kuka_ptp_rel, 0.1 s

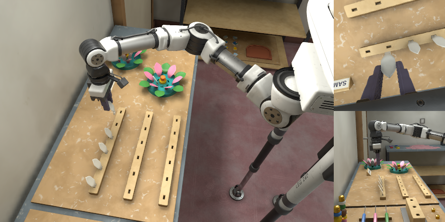R joints 40 101 -85 79 102 -99 41, 813 6 945, -6 0 -100, 0 100 0, 25. Torso joints 572. Base. Camera 534 580 1652, 7 -63 -77, -99 -16 4

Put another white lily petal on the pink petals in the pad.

PTP_REL {A1 0.79, A2 0.15, A3 0.41, A4 0.75, A5 0.12, A6 -0.35, A7 -1.46}
GRIP(21.5)
